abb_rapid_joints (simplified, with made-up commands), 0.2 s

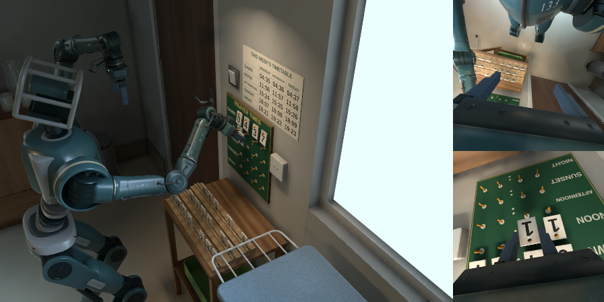R joints 71 7 -36 66 19 -86 31, 713 -120 1032, 71 -2 -70, 4 100 0, 39. L joints 158 18 -104 86 -27 104 -112, 285 46 1265, 0 0 -100, 0 100 0, 110. Torso joints 331. Camera -58 -1370 1930, 41 73 -55, 86 -50 -2
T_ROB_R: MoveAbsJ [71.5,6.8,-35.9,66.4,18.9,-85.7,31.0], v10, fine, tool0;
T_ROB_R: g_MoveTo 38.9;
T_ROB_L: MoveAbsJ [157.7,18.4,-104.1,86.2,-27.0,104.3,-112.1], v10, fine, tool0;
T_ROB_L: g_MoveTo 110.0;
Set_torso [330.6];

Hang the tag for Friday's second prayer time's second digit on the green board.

T_ROB_R: MoveAbsJ [72.0,6.3,-35.9,64.6,18.9,-84.7,30.6], v40, fine, tool0;
T_ROB_R: g_MoveTo 29.9;
